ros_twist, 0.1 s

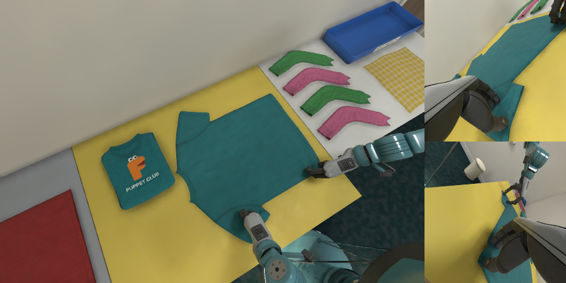R 421 -190 16, 35 -6 -94, 24 97 3, 31, tips 14 23 125, 21 69 125, 4 69 125. L 449 123 16, 0 0 -100, -95 32 0, 33, tips 15 -23 124, 21 -70 125, 4 -70 125. Base. Camera 540 216 722, 28 -26 -92, -68 -73 0

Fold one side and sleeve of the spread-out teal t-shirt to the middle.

right_twist: {linear: {x: 0.007, y: 0.012, z: 0.000}, angular: {x: 0.00, y: 0.00, z: 0.00}}
right_gripper: {position: 0.022}
right_thumb: {thumb_x: -0.001, thumb_y: 0.016, thumb_z: 0.000}
right_index: {index_x: -0.001, index_y: -0.023, index_z: 0.000}
right_middle: {middle_x: 0.000, middle_y: -0.016, middle_z: 0.000}
left_twist: {linear: {x: 0.011, y: -0.004, z: 0.001}, angular: {x: 0.00, y: 0.00, z: 0.00}}
left_gripper: {position: 0.025}
left_thumb: {thumb_x: -0.001, thumb_y: -0.013, thumb_z: 0.002}
left_index: {index_x: 0.000, index_y: 0.011, index_z: 0.000}
left_middle: {middle_x: 0.000, middle_y: 0.012, middle_z: 0.005}
cmd_vel: {linear: {x: 0.000, y: 0.000}, angular: {z: 0.00}}
